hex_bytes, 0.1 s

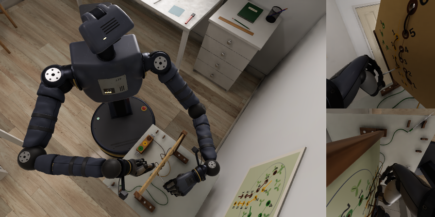R 41 911 154, 94 20 28, -19 98 -7, 8, tips 17 31 107, 18 64 108, 6 43 74, -10 41 66, -22 39 60. L 89 919 74, -73 66 -17, 51 70 49, 0, tips 18 -38 106, 19 -52 108, 7 -44 65, -10 -42 57, -22 -41 52. Base. Camera 1791, 8 89 44, 100 -9 0

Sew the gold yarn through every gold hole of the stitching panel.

800800800800800800EB18008008008008008008008008008008008008008008008007F8805800800800FF2800800800800800800800800800800800800800800800800800800
